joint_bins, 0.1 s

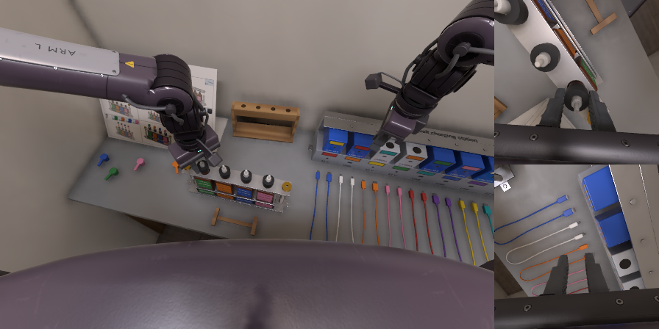R joints 126 66 -129 112 -79 11 76, 429 -335 226, 0 0 -100, 84 -55 0, 22. L joints 109 31 -123 115 -62 5 27, 410 118 150, 1 -1 -100, -59 81 -1, 30. Torso joints 805. Base. Camera 121 -3 678, 48 -1 -88, -1 -100 0

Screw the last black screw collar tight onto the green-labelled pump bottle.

128 128 128 128 128 128 128 50 133 124 120 128 135 132 89 53 128 128 128 128
